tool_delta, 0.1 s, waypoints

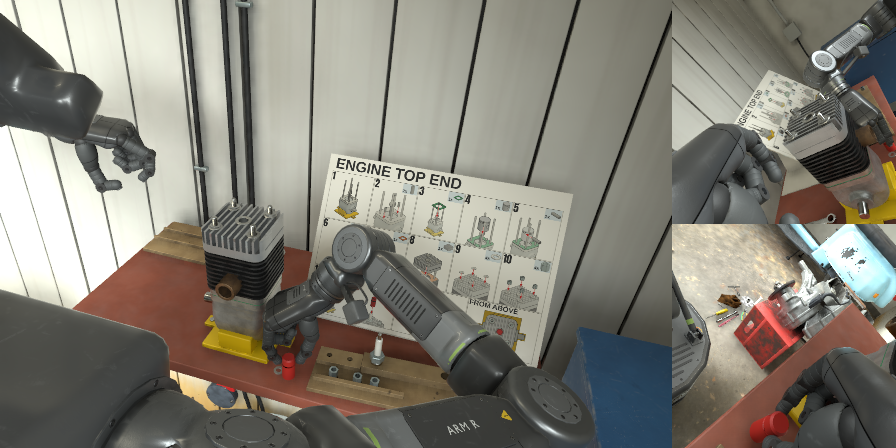R -44 593 564, 0 100 0, -100 0 -6, 9, tips 15 30 124, 16 65 125, 6 44 74, -10 40 66, -22 39 60. L -296 371 695, 38 93 0, -93 38 -2, 17, tips 17 -24 106, 17 -69 108, 6 -43 74, -10 -41 66, -22 -39 60. Base. Camera 633, 3 52 85, 100 -5 0

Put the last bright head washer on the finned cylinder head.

R500500499500499500491t501506499i500494499m500500497r500500497l501500497 L500500500500500500499t500500500i500500500m500500500r500501500l501500500 B500500499
